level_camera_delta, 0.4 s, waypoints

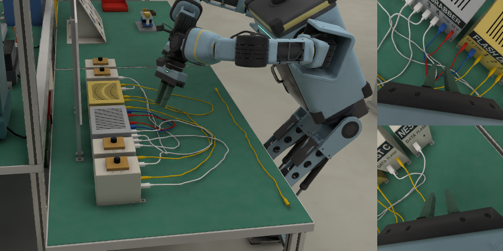R -68 774 2049, -40 91 10, 25 0 97, 25. L -60 772 1707, -33 91 -27, -63 1 78, 20. Base. Camera 868, 2 45 89, 100 -5 0

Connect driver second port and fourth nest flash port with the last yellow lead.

R559504497500535500500 L599505385500467500503 B500500500
